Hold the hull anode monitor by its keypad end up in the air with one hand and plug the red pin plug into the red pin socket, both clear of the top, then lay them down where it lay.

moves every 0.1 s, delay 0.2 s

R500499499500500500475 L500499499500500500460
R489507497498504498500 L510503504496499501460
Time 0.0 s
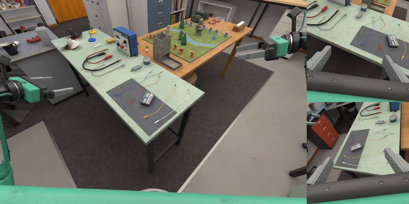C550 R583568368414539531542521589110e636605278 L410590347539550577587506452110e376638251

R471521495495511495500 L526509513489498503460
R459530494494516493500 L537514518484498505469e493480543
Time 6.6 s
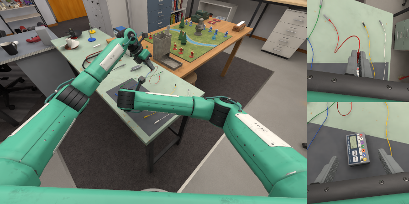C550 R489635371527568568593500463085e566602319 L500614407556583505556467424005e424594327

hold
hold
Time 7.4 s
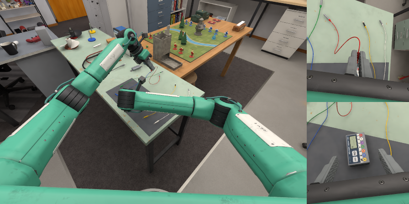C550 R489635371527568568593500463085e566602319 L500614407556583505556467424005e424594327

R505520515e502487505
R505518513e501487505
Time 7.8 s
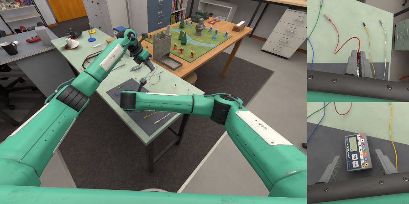C550 R490642376528568568593499463072e566599320 L500615407556583505556467424005e424594327

R502510505e498490504
R502507503e499492503
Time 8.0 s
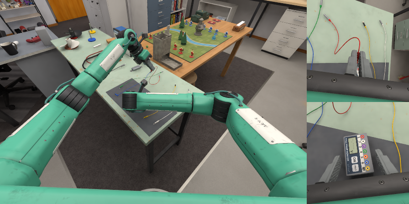C550 R491645378528568568593499463072e566596321 L500615407556583505556467424005e424594327

R502504501
hold
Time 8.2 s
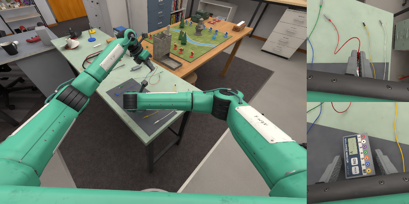C550 R491647379528568568593499463072e566593322 L500614407556583505556467424005e424594327

hold
R501499499501500500460e499497501
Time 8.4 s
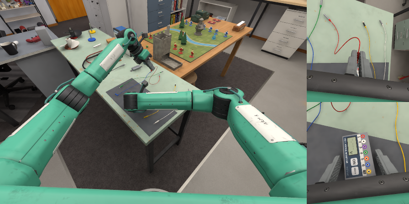C550 R491648379527568568593499463072e566592323 L500614407556583505556467424005e424594327

R501499499501500500460e499493502
R501498499500500500460
R501498499500500500460
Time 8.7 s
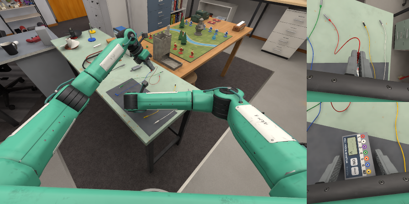C550 R491648379527568568593500463071e566592323 L500614407556583505556467424005e424594327

R501498499500500500490
R500499499500500500490
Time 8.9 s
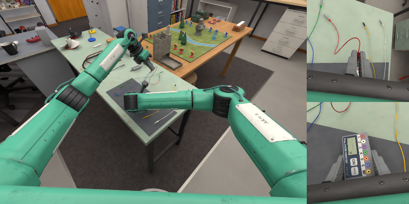C550 R492648379527568568593500463055e566590323 L500614407556583505556467424005e424594327

R500499499500500500490
hold
hold
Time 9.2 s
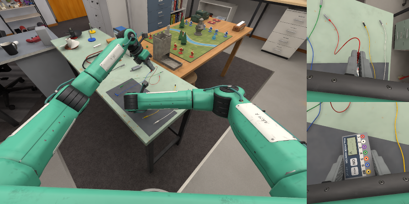C550 R492648379527568568593500463055e566590323 L500615407556583505556467424005e424594327

hold
R501489499500498502500e504487504 L504499496501504497500
R502481499501496503500e512477506 L507498492502509493500
R503479500502492506500e521477505 L509498489502511491500
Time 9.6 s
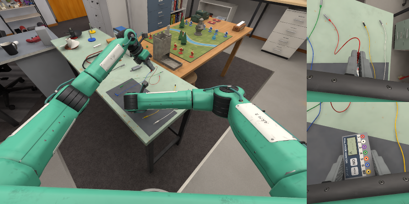C550 R492648379527568568593500463055e566590323 L500615407556583505556467424005e424594327

R503484499503487509500 L509498489502511490500
R505487500503484512500 L510498490502511490500
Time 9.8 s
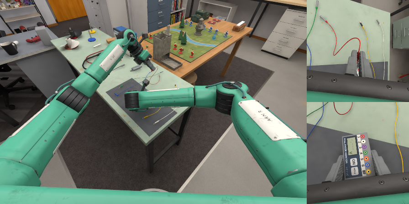C550 R492644379524568569594502466055e568585324 L501614406560580502550465421005e424595326

R505489499504482513500 L510498490502511490500
R505489499504481514500 L509498489502511491500
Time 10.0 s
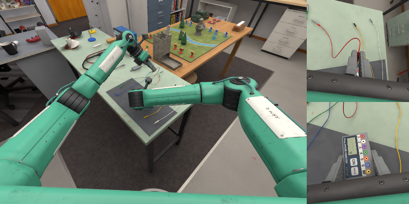C550 R492641379514568572596508474055e574582325 L503614404565576498541463417005e424597325

R505489498504481514500 L508499489502511491500
R505489498504481514500 L508498489502511490500
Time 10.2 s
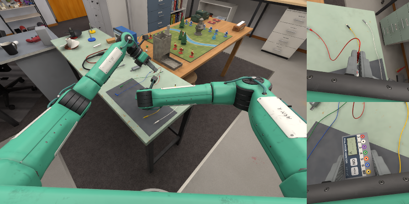C550 R493639379498566575598517487055e584581323 L505614402570571494531462413005e425598325

R504489497504480514500 L508498489502510490500
R505487497504480514500 L507499490502510491500
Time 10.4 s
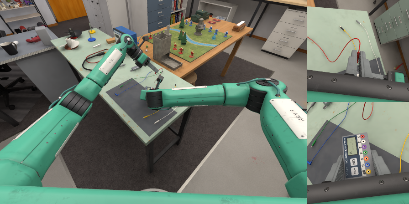C550 R494636379482563575596527501055e593582320 L506614400574567489522461410005e426600325

R505487497505481514500 L506499490502509492500
R505488496505481514500e533514477 L505500490502508493500
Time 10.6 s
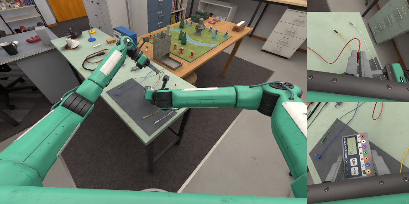C550 R495634379465559573592536515055e602582317 L508613398578561484512461409005e427601324

R505488495504480514500e529518476 L504501490501508494500
R506487496504481514500e524512480 L503502492501507495500
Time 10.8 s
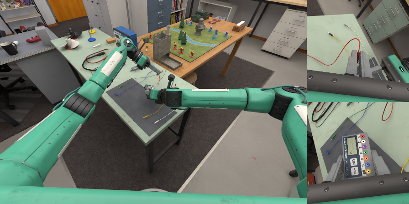C550 R496632378450552569585544528055e610583313 L509613396580557480504462408005e428602324

R506487496505481514500e518500487 L502504493501505495500
R506487496505481514500e512485496 L500506493501503497500
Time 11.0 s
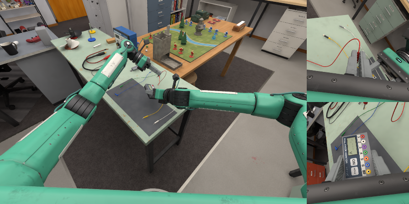C550 R497630377436545562576550541055e616587308 L510614395581553476497463407005e429603324

R506486495504482513500e506472504 L498506494500502498500
R505490497502489509500e501477506 L497507494
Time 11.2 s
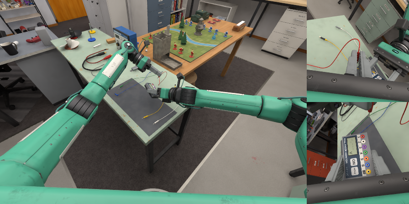C550 R498627377424536554564556552055e620587304 L511615393582551473492464407005e430603323

R502495499501496504500e497490505 L497507495
R499499499 L498504496
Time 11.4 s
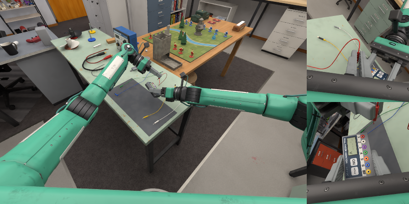C550 R499625376415527544551560562055e622582304 L511616392582550472490464407005e430605323

L499501498
hold
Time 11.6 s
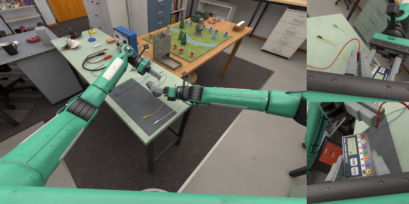C550 R500624376412524541547561564055e623580305 L510618391582549471489464407005e429606322

hold
hold
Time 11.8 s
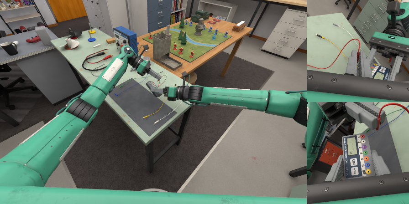C550 R500624376412524541547561564055e623580305 L510619391582549471489464407005e429606322

hold
hold
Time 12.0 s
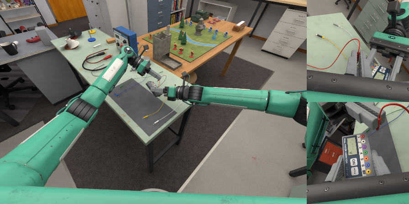C550 R500624376412524541547561564055e622580305 L510619391582549471489464407005e429606322

R498499498 L498499498
hold
hold
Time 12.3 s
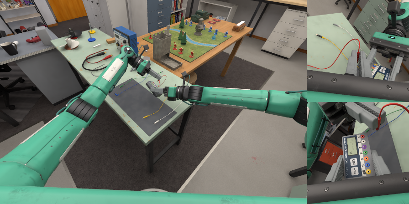C550 R500624376412524541547561564055e622580305 L510619391582549471489464407005e429606322

hold
L496494494
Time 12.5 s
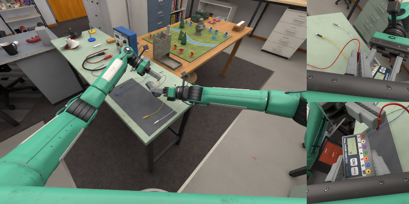C550 R500624375412524541547561564055e622580305 L510619391582549471489464407005e429607322

L492489489501501500500
L489489488
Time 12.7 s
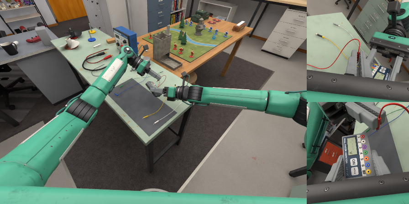C550 R500624375412524541547561564055e622580305 L510619391582549471489464407005e429607322

L489491489500501499500
L492496493
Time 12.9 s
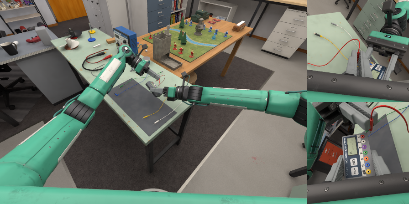C550 R500624375412524541547561564055e622580305 L508616389582550471489465407005e426608321

L495500496
L497502498
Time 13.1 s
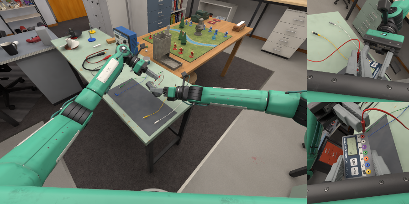C550 R500624375412524541547561564055e622580305 L506615387582549471488464407005e424609320

L497502498
L497502498
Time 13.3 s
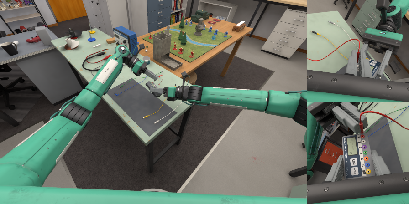C550 R500624375412524541547561564055e622580305 L505616387582549470488464407005e423609319

L496502498
hold
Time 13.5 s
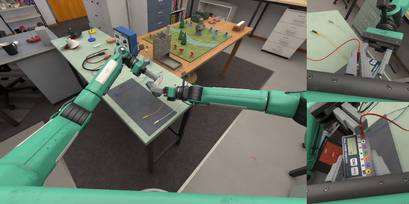C550 R500624375412524541547561564055e622580305 L505616386582549470488464407005e423610319

hold
hold
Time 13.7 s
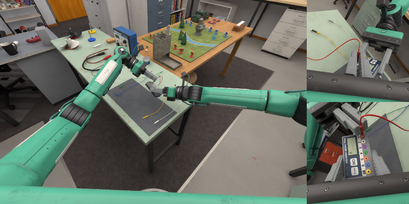C550 R500624375412524541547561564055e622580305 L504617386582549470488464407005e422610319

L497501498500500500500
L495503498500499499500
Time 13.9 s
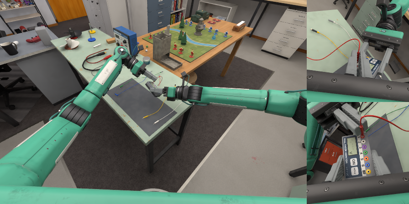C550 R500624375412524541547561564055e622580305 L504617386582549470488464407005e422610319

L494504498e501505497
L494505498
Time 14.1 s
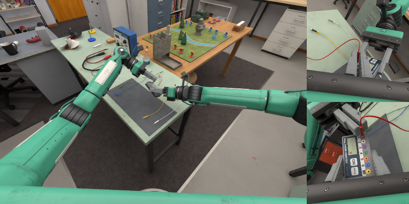C550 R499624375412524541547561564055e622580305 L504617386583548470488464408005e422610319

L495504498500500501500
L495504498
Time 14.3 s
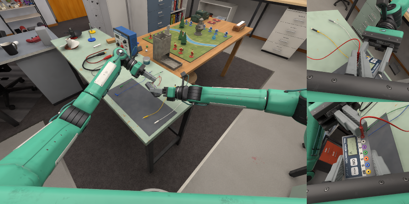C550 R499625375412525540547561564055e622579306 L503618386583547471488464407005e422612318

L496503499500500501500
hold
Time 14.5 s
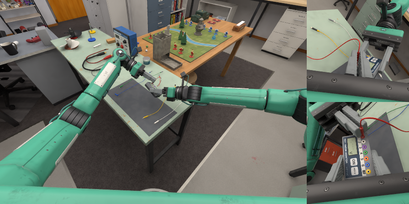C550 R499625375412525540546561564055e622579306 L503618386584547471488464407005e421613317

L500499500
L502497500501501502500
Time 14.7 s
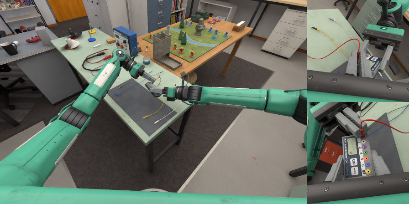C550 R499625375412525540547561564055e622579306 L502619386583547471489464408005e421613317

L502496500
L502496499
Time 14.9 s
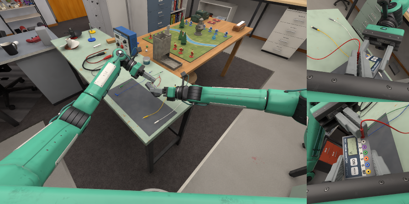C550 R499624375412525541547561564055e622579306 L502618386583547471489464408005e421613317

hold
hold
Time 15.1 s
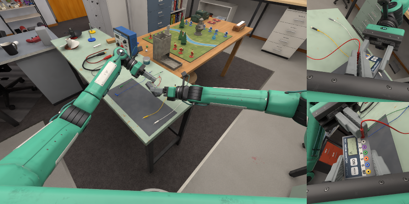C550 R500624376412524541547561564055e622580305 L503618386582549471488464408005e422612318

hold
L500498500500500500513
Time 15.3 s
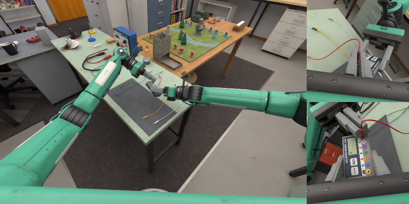C550 R500624376412524542547561564055e622580305 L503618386582549471488464407005e422611318

hold
L500498499
hold
